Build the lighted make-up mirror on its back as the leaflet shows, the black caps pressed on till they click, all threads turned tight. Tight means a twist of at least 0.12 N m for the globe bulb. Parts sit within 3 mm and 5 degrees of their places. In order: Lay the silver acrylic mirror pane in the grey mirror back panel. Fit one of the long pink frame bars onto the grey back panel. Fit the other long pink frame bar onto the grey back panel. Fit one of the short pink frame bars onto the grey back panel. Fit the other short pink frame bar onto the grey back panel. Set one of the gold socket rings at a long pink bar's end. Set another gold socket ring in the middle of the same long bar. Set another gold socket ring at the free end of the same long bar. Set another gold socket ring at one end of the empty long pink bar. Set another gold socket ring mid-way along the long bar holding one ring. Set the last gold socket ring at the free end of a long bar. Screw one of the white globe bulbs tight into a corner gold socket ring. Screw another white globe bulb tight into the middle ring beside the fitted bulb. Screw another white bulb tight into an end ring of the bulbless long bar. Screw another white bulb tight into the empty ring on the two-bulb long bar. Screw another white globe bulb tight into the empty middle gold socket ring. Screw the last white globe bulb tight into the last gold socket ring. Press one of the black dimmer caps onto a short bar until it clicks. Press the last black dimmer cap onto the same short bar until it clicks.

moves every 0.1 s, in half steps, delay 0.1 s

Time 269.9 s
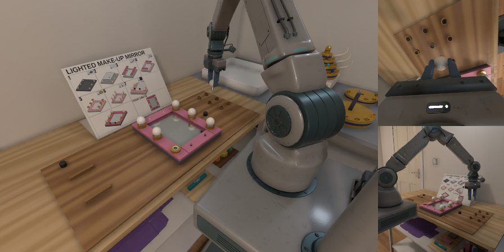C536 R529594469500600501554500416034e538481400

R468500429498460500500
R468500431498462500500
R468500431500462500500
R468500431500460500500
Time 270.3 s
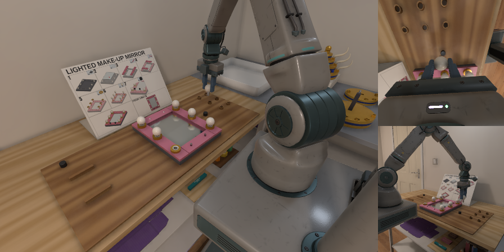C536 R523594455500600500575500434034e538475393

R468500429500460500500
R468500431500460500500
R468500431500460500500
R468500431500460500500
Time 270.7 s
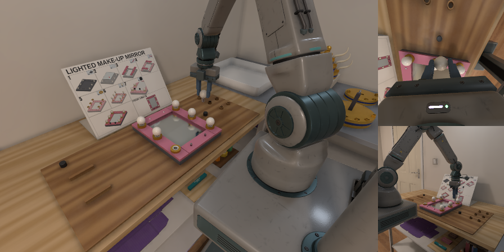C536 R516594441500600500591500458034e538470386

R468500429500460498500
R468500429500460498500
R468500431498460500500
R468500431498460500500
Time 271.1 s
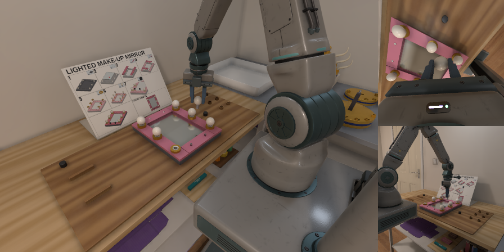C536 R509594427500600500599500485034e538467379

R470500431500460500500
R468500429500462500500
R468498429500462500500
R468500431498460500500
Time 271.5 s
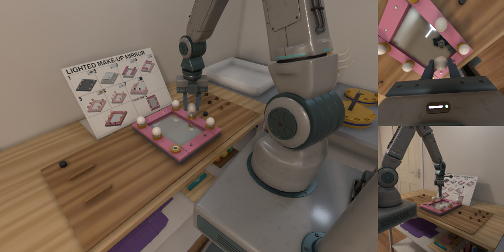C536 R504594415500600500600500509034e537465375

R466500432500460500500e489490470
R468500431500460500500e487492470
R468500431500460500500
R471502433498460500500
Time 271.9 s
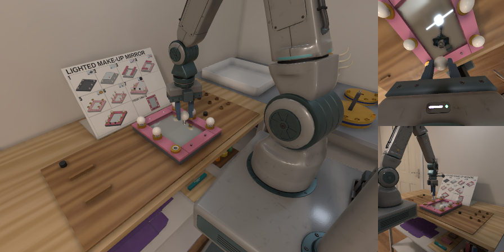C536 R496594399500600500591500540034e535462368

R471506437498460500500
R473514445500462500500
R479526453500464500500
R484542467500470500500
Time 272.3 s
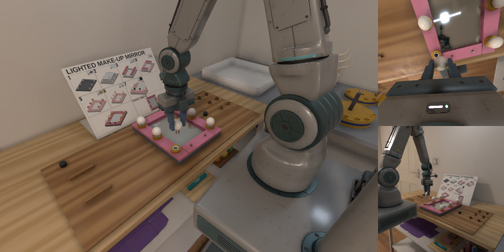C536 R491597387500600500577500564034e531463366

R489550480498476500500
R496542491500484500500
R499524496500492502500
R500508500500496502500
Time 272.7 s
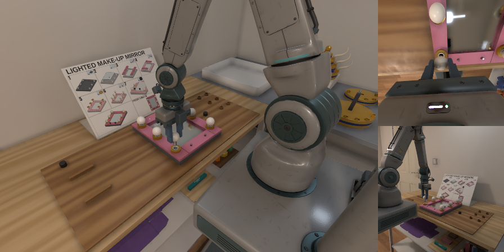C536 R489605385500600500569500573034e525467370

R500502500
hold
hold
R500500500
hold
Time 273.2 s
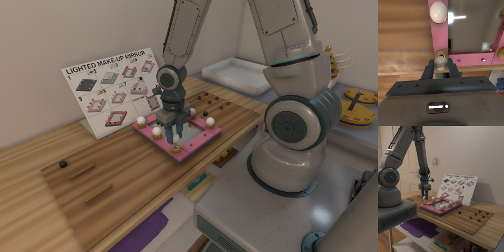C536 R489605385500600500568500573034e525467371

hold
R502504500
R504508499
R504512499
R502514502
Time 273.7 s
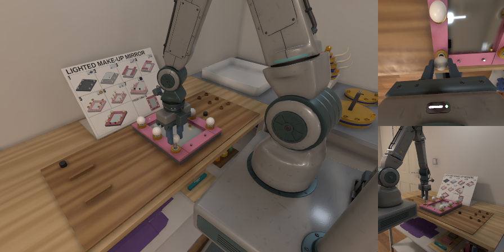C536 R490607384500600500568500573034e524468371

R500518502
R500522500
hold
R500506500
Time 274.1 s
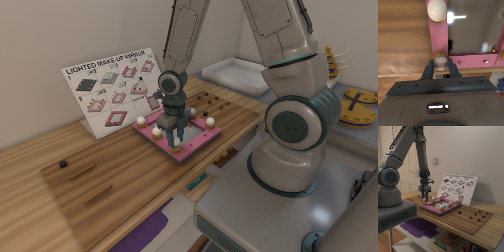C536 R490610385500600500568500573034e521469373

hold
hold
R500502500500544500500
R500502500500588500500
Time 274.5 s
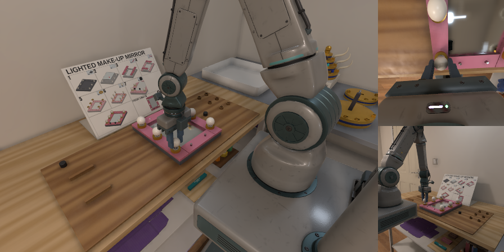C536 R490610385500600500569500572034e520470372

R500502500500612500500
R500502500500614500500
R500502502498616500500e477500470
R502502502498616500500
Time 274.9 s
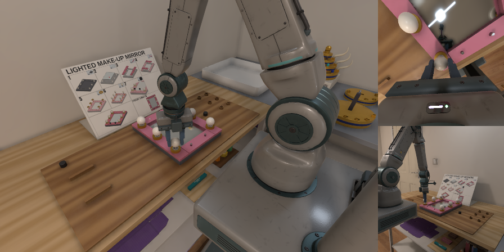C536 R490611384500600500600500505034e516469367

R502502502500614500500
R502502502500614498500
R502502502498614500500
R502502502498616500500
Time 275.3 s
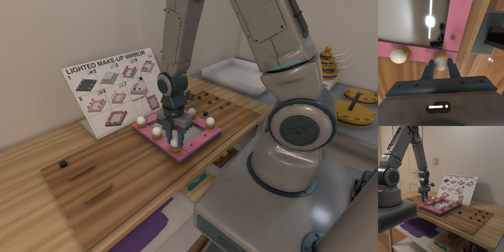C536 R490611384500600500574500432034e512470362

R504502501500616500500
R504502499500614498500
R504502499498614498500
R504502499498614498500e474510465
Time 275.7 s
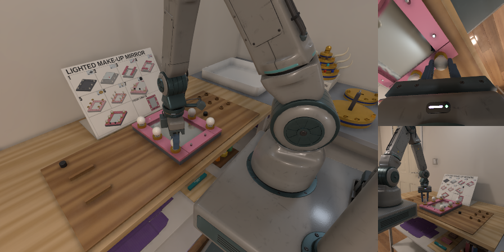C536 R489611385500600500504500400034e509470356

R504502499498616500500
R504502499500616500500
R504502499498614500500
R503502497498614498500e469514462
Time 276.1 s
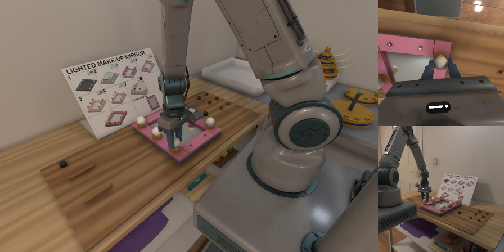C536 R489611385499600501438500421034e505472351

R503502497498614498500
R503502497498614500500
R503502497498614500500e473520461
R502502498498616498500
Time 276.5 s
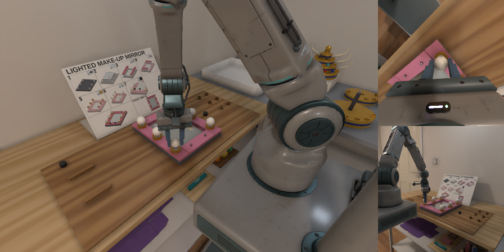C536 R490611385499600500400499498034e499475342

R502502498500616498500
R502502498500614500500
R502502498498614500500
R502502498498614500500e473528463
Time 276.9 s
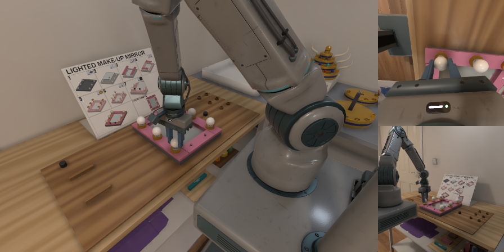C536 R490611385500600500429499570034e494479335

R502502498498614500500
R502502498500614498500
R502502498498614498500
R500502500498614500500e476532466
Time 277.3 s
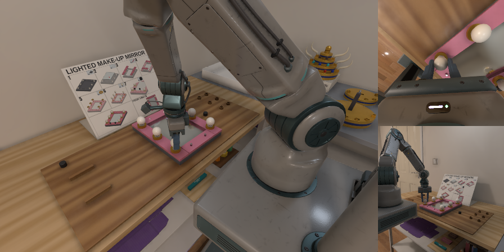C536 R490611385500600500500500600034e489484328

R500504500498614500500
R500504500500614500500
R500504500500614500500
R500504500500606500500e482528475
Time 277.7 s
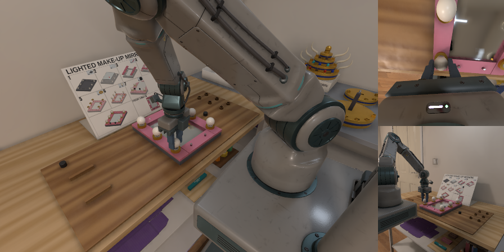C536 R490611385500600500571500570034e486490322

R500504500500570500500
hold
hold
hold
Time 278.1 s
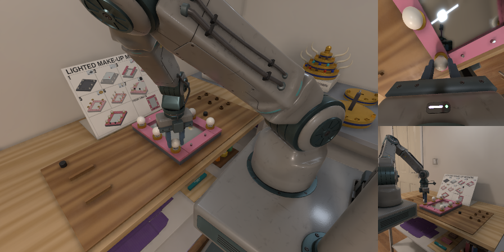C536 R490611385500600501593500536034e484492320

R502502500498496500518
R502502500498486500500
R502502500500448498500
R500500500502410500500e510482516
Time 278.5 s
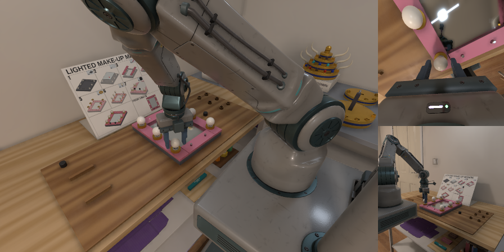C536 R490611385500600500592500539052e484492321

R500500500500388500500
R500500502500386500500
R498500500500384500500
R500500500500384500500e518476527
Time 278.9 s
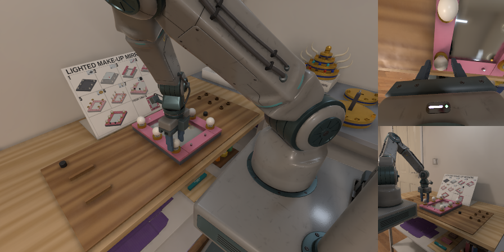C536 R490611385500600500545500589052e487488325

R500500500500384500500
R500500500500386500500
R500498500500386500500e522474532
R502498500500384500500
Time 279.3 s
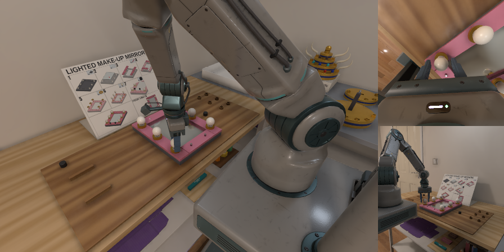C536 R490612385500600500458500591052e492481333

R500500500500384500500
R500500500500384500500e524480536
R500500500500386502500
R500500500500386502500
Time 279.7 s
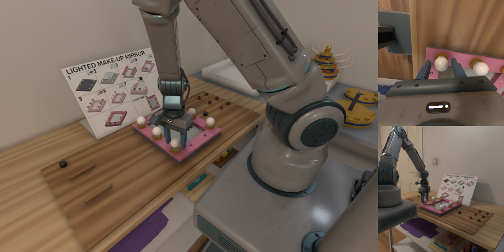C536 R490611385500600500405500531052e497477340

R500500502502384500500e522484534
R500500502502384500500
R500498498500384500500
R502498500500386500500
